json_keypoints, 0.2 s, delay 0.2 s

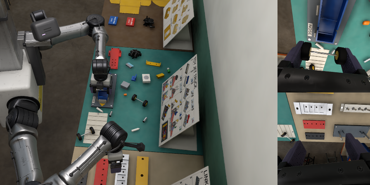R 391 -429 1075, 0 0 -100, 0 -100 0, 94. L 379 59 908, 0 -1 -100, 98 -22 0, 85. Base. Camera 333 -1005 2194, 14 62 -78, 99 -16 5
{"right": {"points": [390.5, -428.7, 1194.7, 390.6, -371.7, 1074.7, 390.7, -485.7, 1074.7]}, "left": {"points": [379.4, 60.0, 1028.4, 430.6, 47.6, 908.5, 328.0, 70.2, 908.3]}, "base": [0.0, 0.0, 0.000]}

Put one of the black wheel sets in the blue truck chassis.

{"right": {"points": [390.5, -428.8, 1194.8, 390.6, -372.0, 1074.7, 390.7, -486.0, 1074.8]}, "left": {"points": [389.8, 90.4, 999.0, 435.5, 79.8, 878.9, 343.7, 100.0, 879.0]}, "base": [-0.1, 0.0, 0.000]}
